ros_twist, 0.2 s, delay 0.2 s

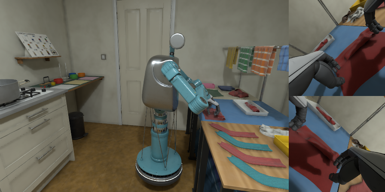R 422 -100 824, 1 0 -100, 100 -2 1, 27, tips 15 26 124, 21 68 125, 4 68 125. L 421 93 824, 1 0 -100, -100 0 -1, 27, tips 15 -26 124, 21 -68 125, 5 -68 125. Base. Camera 102 -1347 1322, -18 94 -29, 98 18 0

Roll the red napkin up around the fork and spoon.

right_twist: {linear: {x: -0.019, y: 0.000, z: -0.013}, angular: {x: 0.00, y: 0.00, z: -0.04}}
right_gripper: {position: 0.027}
right_thumb: {thumb_x: 0.000, thumb_y: 0.000, thumb_z: 0.000}
right_index: {index_x: 0.000, index_y: 0.000, index_z: 0.000}
right_middle: {middle_x: 0.000, middle_y: 0.000, middle_z: 0.000}
left_twist: {linear: {x: -0.018, y: 0.001, z: -0.017}, angular: {x: 0.00, y: -0.04, z: 0.06}}
left_gripper: {position: 0.027}
left_thumb: {thumb_x: 0.000, thumb_y: 0.000, thumb_z: 0.000}
left_index: {index_x: 0.000, index_y: 0.000, index_z: 0.000}
left_middle: {middle_x: 0.000, middle_y: 0.000, middle_z: 0.000}
cmd_vel: {linear: {x: 0.000, y: 0.000}, angular: {z: 0.00}}
